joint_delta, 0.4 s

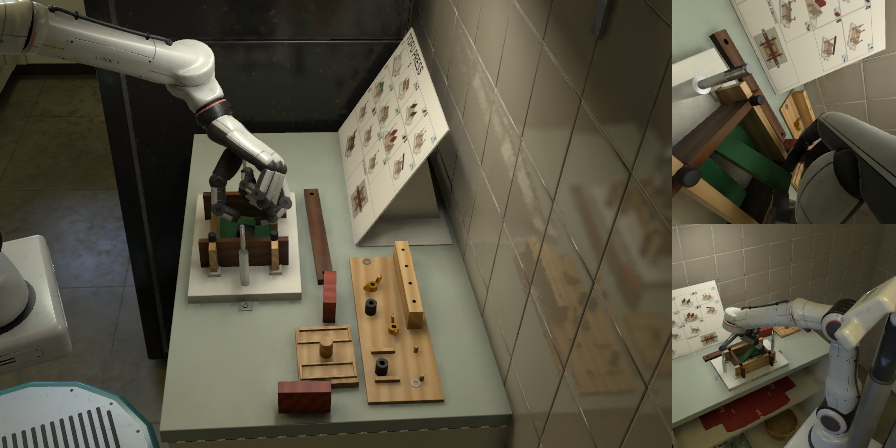R joints -5 0 117 -69 69 22, 522 -124 95, -34 -47 -81, 90 -42 -13, 12, tips 25 43 154, 25 89 156, 9 64 89, -14 60 80, -31 59 73. Torso joints 404. Base. Camera 204 -1141 950, 34 70 -62, 91 -41 3

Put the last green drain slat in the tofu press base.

R509429598472372605488t502519492i503482491m500500500r500500500l501500500
